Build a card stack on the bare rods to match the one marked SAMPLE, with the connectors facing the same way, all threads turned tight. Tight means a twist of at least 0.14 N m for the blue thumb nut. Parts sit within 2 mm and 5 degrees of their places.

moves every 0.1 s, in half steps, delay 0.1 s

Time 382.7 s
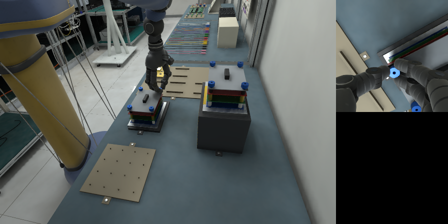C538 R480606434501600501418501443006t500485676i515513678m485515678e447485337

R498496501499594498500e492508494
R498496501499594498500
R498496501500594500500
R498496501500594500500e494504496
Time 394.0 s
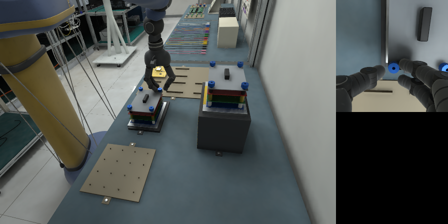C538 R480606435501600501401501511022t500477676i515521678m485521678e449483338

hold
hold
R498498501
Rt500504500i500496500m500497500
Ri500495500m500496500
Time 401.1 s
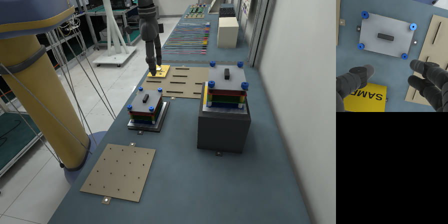C538 R477574422502600500505500600060t500458677i515540678m485540678e439459327

hold
hold
hold
hold
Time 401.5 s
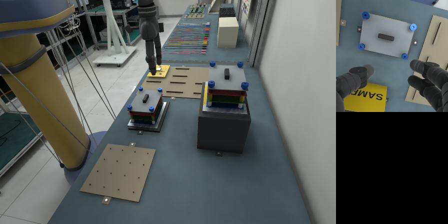C538 R477574422501600500505500600060t500458677i515540678m485540678e440455327

hold
hold
hold
hold
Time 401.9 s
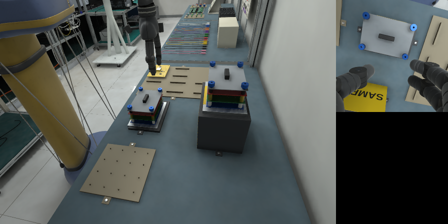C538 R477574422501600500505500600060t500458677i515540678m485540678e440455327

hold
hold
hold
hold
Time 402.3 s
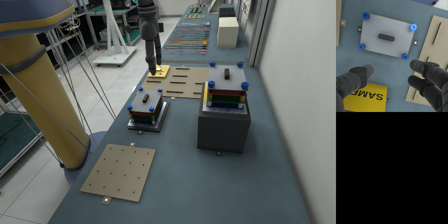C538 R477574422501600500505500600060t500458677i515540678m485540678e440455327

hold
hold
hold
hold
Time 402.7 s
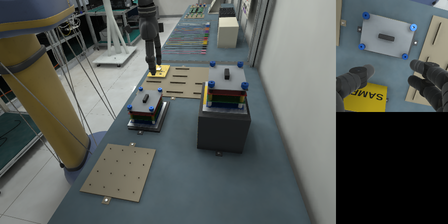C538 R477574422501600500505500600060t500458677i515540678m485540678e440455327

done
